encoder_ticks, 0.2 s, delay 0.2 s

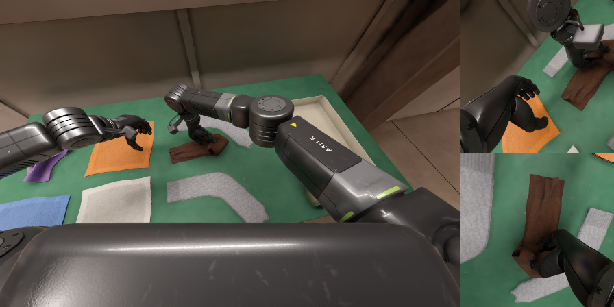R joints 75 -20 -96 41 77 -92 -14, 422 82 859, -18 -76 -62, 14 60 -78, 11, tips 16 35 124, 21 61 125, 4 61 125, -12 61 122, -28 62 109. L joints 45 84 -58 134 48 -58 54, 371 310 950, 0 0 -100, -100 10 0, 55, tips 15 -12 124, 21 -82 125, 4 -82 125, -13 -82 122, -28 -85 110. Torso joints 333. Base. Head 0 60. Camera 65 4 1406, 48 0 -88, 0 -100 0
2899,1820,953,2514,2924,997,1889,11,16,35,124,21,61,125,4,61,125,-12,61,122,-28,62,109,2561,3006,1393,3574,2598,1384,2659,55,15,-12,124,21,-82,125,4,-82,125,-13,-82,122,-28,-85,110,333,0,0,2048,2048,2733

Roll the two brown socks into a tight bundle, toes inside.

2901,1824,954,2522,2924,994,1891,25,15,26,124,21,67,125,4,68,125,-12,67,122,-28,69,109,2561,3006,1393,3574,2598,1384,2659,55,15,-12,124,21,-82,125,4,-82,125,-13,-82,122,-28,-85,110,333,0,0,2048,2048,2733
